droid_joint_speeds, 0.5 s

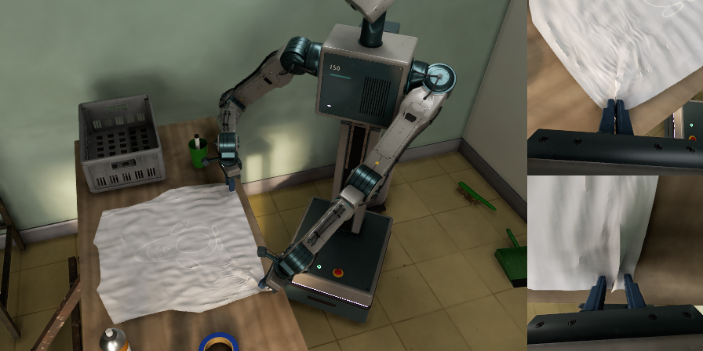R joints -11 43 125 44 -104 -111, 359 -392 13, 0 0 -100, -70 -71 0, 27. L joints 51 -20 37 17 -82 -76, 729 -110 17, 0 -51 -86, -100 0 0, 2. Torso joints 743. Camera 1558 217 1298, -68 -27 -68, -37 93 0

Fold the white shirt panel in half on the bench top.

[0.03, -0.04, -0.01, -0.03, -0.04, -0.02, 0.81, 0.00, 0.00, 0.00, 0.00, 0.00, 0.00, 0.95, 0.000]
